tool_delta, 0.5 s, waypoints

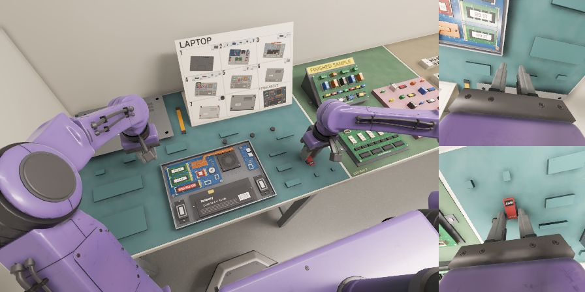R 325 690 413, 0 100 0, -94 0 -33, 28. L -208 639 369, 0 100 0, -94 0 -33, 25. Base. Camera 712, 2 84 54, 100 -2 0

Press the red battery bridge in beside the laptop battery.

R500500501500500500472 L500500500500500500500 B500500500
